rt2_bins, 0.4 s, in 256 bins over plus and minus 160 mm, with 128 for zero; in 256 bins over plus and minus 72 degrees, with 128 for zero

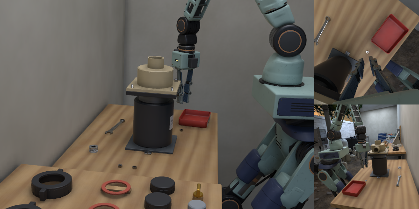R 341 -198 141, 1 0 -100, -81 -59 0, 20. Camera 507 1360 571, -4 -96 -28, -100 3 4

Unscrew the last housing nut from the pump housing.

0 130 131 170 128 128 101 217
